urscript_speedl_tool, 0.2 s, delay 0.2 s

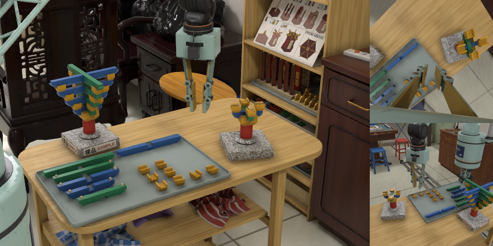R 41 726 1673, 2 100 2, 96 -1 -29, 28. Base. Camera 923, 0 43 90, 100 1 0

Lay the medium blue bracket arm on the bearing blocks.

speedl(in_tool([-0.203, -0.114, 0.058, 0.01, -0.02, 0.67]), a=5)
rq_move(215)
set_base([0.000, 0.000, 0.00])
